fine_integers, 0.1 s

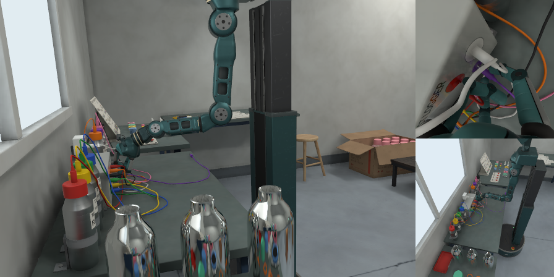R 521 -100 52, 45 -17 -87, -89 -5 -45, 28, tips 0 30 107, 16 9 152, -16 9 153. Base. Camera 497 1277 447, -25 -95 -20, -96 26 -5
52100,-9997,5250,-20320,20090,-6731,2811,0,2956,10654,1638,946,15244,-1610,930,15250,0,0,0

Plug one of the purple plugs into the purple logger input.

51829,-10009,5206,-20340,20085,-6716,2735,0,2940,10631,1573,881,15229,-1566,935,15251,3,0,0
